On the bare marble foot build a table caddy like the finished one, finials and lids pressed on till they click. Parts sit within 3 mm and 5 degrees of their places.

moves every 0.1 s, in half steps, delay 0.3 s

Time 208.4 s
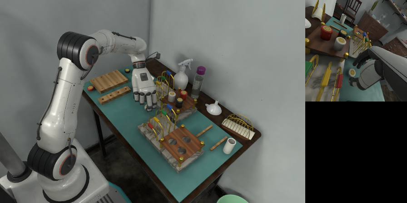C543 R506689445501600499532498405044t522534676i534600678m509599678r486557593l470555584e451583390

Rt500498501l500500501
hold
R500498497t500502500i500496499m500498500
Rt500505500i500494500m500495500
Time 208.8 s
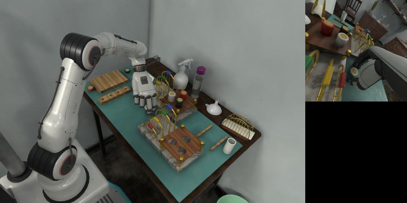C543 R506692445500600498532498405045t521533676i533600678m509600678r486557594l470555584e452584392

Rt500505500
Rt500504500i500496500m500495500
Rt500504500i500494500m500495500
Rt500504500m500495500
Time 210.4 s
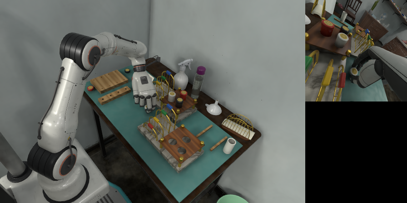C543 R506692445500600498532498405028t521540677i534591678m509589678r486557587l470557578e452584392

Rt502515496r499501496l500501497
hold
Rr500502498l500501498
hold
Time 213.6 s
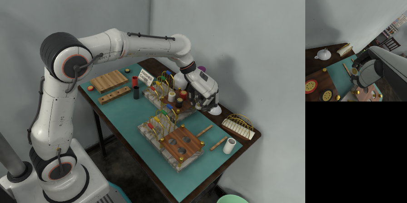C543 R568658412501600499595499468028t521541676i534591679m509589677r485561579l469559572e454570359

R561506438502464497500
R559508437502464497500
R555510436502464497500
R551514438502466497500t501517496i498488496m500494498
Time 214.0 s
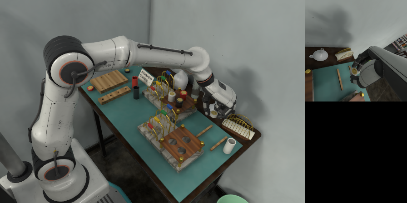C543 R581659400501600499600499494028t521541676i534591679m509589677r485561579l469559572e457570354

R547520440502470497500
R540528445502472497500
R529536457501478498500
R518542471501486498500
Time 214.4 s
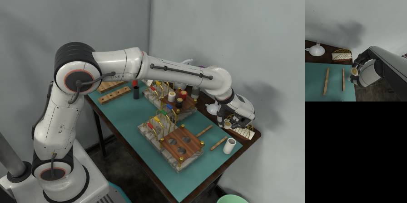C543 R593662387501600500598499520028t521540677i534590678m509589677r485561579l469559572e464572350

R507536485
R501526496
R497512500
hold
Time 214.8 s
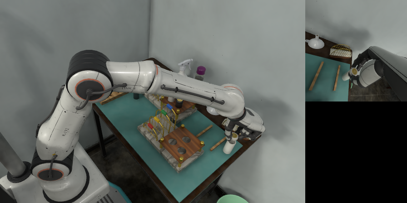C543 R598670380502600500595498532028t520540677i534590678m509589677r485561579l469559572e470575348

hold
hold
hold
hold
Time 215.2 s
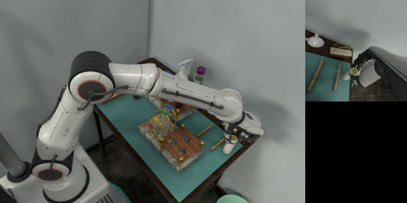C543 R598672380502600500595498531028t520540677i534590678m509589677r485561579l469559572e470575348

R496498502
Rt503518496
hold
hold
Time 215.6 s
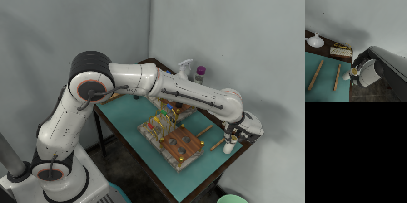C543 R597672380502600501595498531028t520540677i534590678m509589677r485561579l469559572e470575348

hold
hold
hold
R500498497502500501500
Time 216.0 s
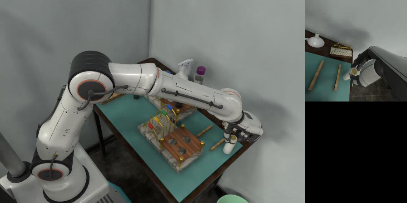C543 R597672380502600500595498531028t521540677i534590678m509588677r485561579l469559572e470575348

R502500494
R502502494
R500504497
R498504499
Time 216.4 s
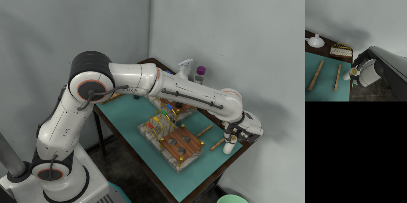C543 R598672380502600501595498532028t521540677i534590678m509588677r485561579l469559572e471575348

R497506500
hold
hold
hold
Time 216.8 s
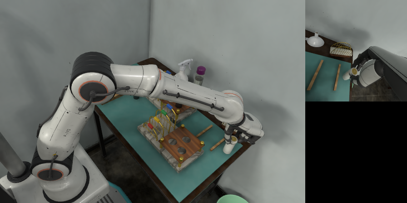C543 R598674380502600501595498531028t521540677i534590678m509588677r485561579l469559572e471576348

R498502499t503527492i497484495m500491496l501500501
R498508499t504533489i497481494m500488495
R497514498t504535488i497480493m500486495
R494516498
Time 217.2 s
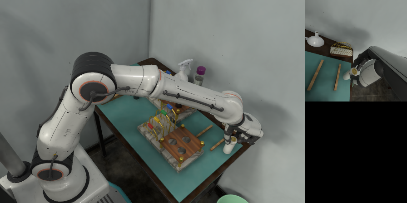C543 R598674380502600501595498531028t521540677i534590678m509588677r485561579l469559572e471576348

R494522498i497479493
R494528498
R494528498i497482495m499485494
hold
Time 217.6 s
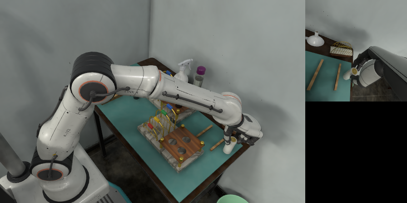C543 R598675380503600501595497531026t521541677i534590678m509588677r485561580l469559572e472575348

R496518499
R498508499
R500498500
R500488500
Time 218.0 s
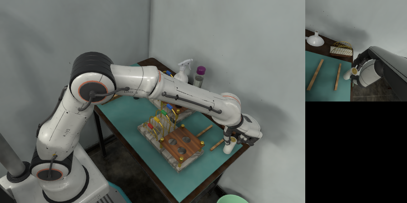C543 R598675380503600502595497531026t521541676i535590678m509588677r485561580l469559572e471576348

R499480502
R500474500
R498482499
hold
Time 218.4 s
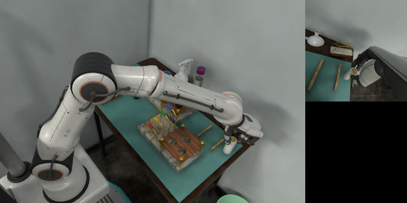C543 R598674380502600501595498531027t521541677i535590679m509588678r485561580l469559572e471576348

hold
hold
hold
hold
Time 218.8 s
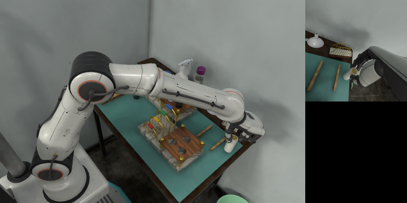C543 R598672380502600501595498531027t521541677i535590679m509588678r485561580l469559572e471575348

hold
R497482500t503529491i497484495m499488495
R494464501t502525493i497486496m499489496
R483444499500494500500t502522494i497487496m499491496
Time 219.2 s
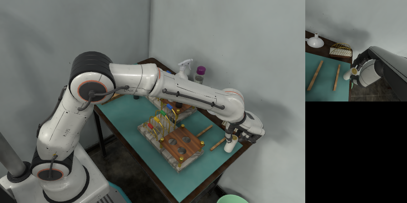C543 R598672380502600501595498531027t521541677i535590679m509588678r485561580l469559572e471575348

R463434499500488500500t502520495i497488497m500492497
R436438498502480501500t502519495i498489497
R414448499502474501500t502518495i498490497m500493497
R402458499502470501500
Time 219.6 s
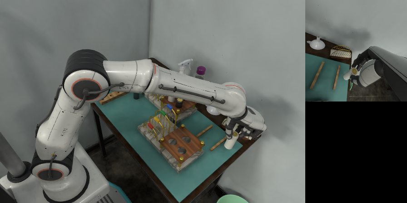C543 R594661380502600501593498535027t521541677i534590679m509588678r485561580l469559572e465572347

R396466500503468502500t502517495m500494497
R390474498502464504500t501516496
R391478496502464504500i499491497m500494498
R390484498502466504500
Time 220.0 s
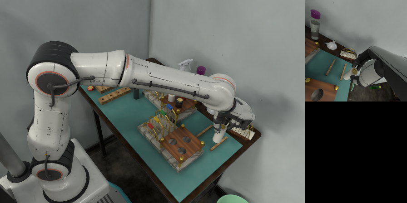C543 R574652380502600502584497554028t521540677i534591679m509588677r485561580l469559572e448566343

R392490499503466505500
R394498499503466505500i498491498
R404508499501470506500
R427520499501476506500
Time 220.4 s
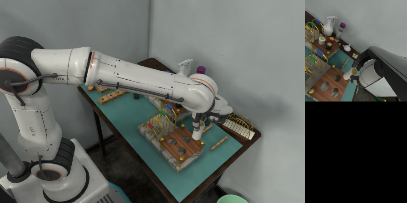C543 R551649379501600504567496574028t521540677i535590678m509589678r485561580l469559572e432564341

R450530499501482506500
R474532500
R490528500
hold
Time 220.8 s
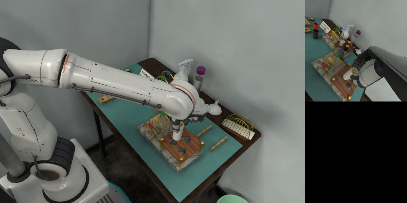C543 R535653379500600504553496585028t521540677i534591679m509589678r485561580l469559572e423564341

R498504499
hold
hold
R500498500
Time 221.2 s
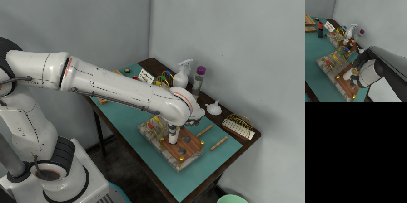C543 R534656379498600504552497585028t521540677i534591679m509589678r485561580l469559572e424564341

hold
hold
R503500500
hold
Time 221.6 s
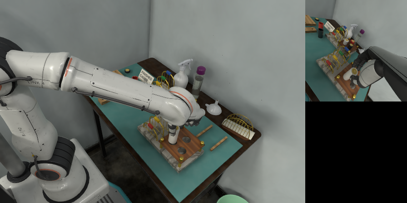C543 R534656379498600504552497585028t521540677i534591679m509589678r485561580l469559572e424564341

hold
hold
hold
hold
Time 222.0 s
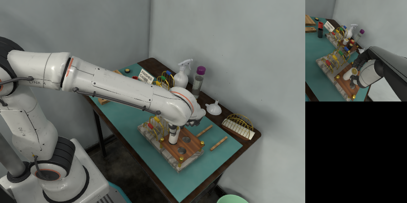C543 R534657379498600504552497585028t521540677i534591679m509589678r485561580l469559572e424564341

hold
R497502500500500497500
R497504500
R497504500500500497500
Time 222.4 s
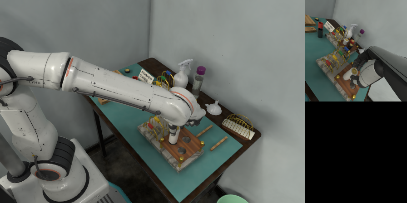C543 R534657379498600504552497585028t521540677i534591679m509589678r485561580l469559572e424564341

R497502500500500497500
R497502500
R497504500
R500508500
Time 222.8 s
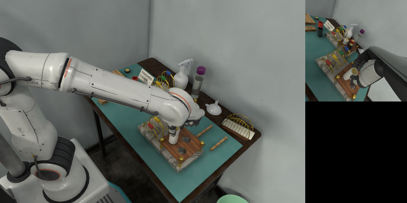C543 R534658379500600504552496585028t521540677i534591679m509589678r485561580l469559572e423564340

R500508500
hold
hold
hold
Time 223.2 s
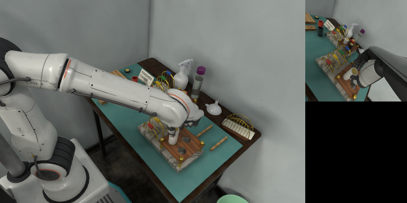C543 R534659380500600504552496585028t521540677i534591679m509589678r485561580l469559572e423564340

R500510500
R501520498
R498526499
R498522499
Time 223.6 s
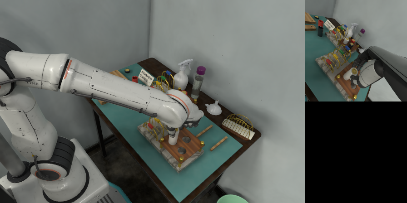C543 R534660380500600504552496585028t521540677i534591679m509589678r485561580l469559572e424564341

R498522499
R500520500
R500518500
R498516499
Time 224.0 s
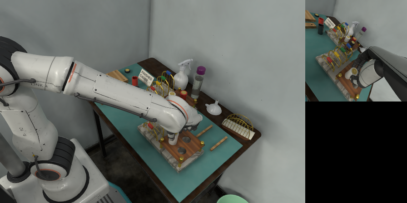C543 R534665379500600504552496585028t521540677i534591679m509589678r485561580l469559572e426564341

R498512499
R498510499
R500504500
hold
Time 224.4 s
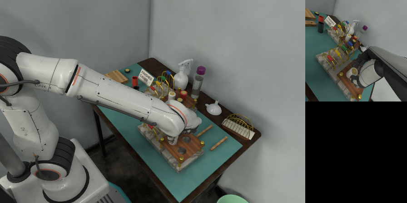C543 R534670379500600504552496585028t521540677i534591679m509589678r485561580l469559572e427564341

hold
Rt502511497i499493498m500495498
Rt501504499i500498499m500498499l500501500
R500498500t500499500i500501500m500501500l500500501
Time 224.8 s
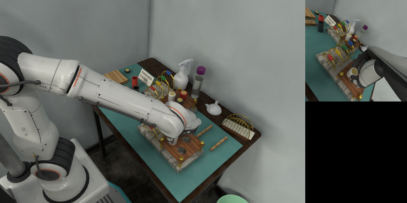C543 R534670379500600504552496585028t521540677i534591679m509589678r485561580l469559572e428564341

R502498501m500502500l500499500
Rt500499500i500502500m500502500l501500500
Rt500498500i500502500m500502500l501500500
Rt500495500i499507500m500506500r500499502l501499502
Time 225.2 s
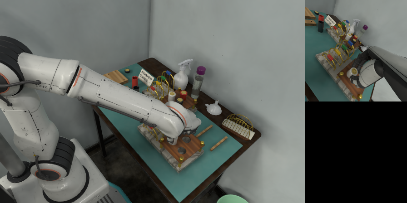C543 R534670380500600504552496585031t521538677i535592679m509590678r485561579l468559573e428564341

Rt500494500i499507500m500508500l500500504
Rt500497500i499504499r500497508l500499505
Rr500498505l502496506
R499490502r501496506l502496505
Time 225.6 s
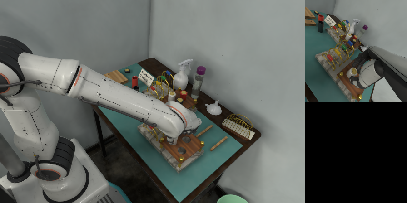C543 R534670380500600504552496585042t521534677i534599679m509596678r485560581l468559574e428564341

R498478503t500501500r501498505l501499505
R489466514500496500500t500498500i500503500m500503500l500501504
R475462531498494499500r500500503l501500503
R462466554498490499500r499501502
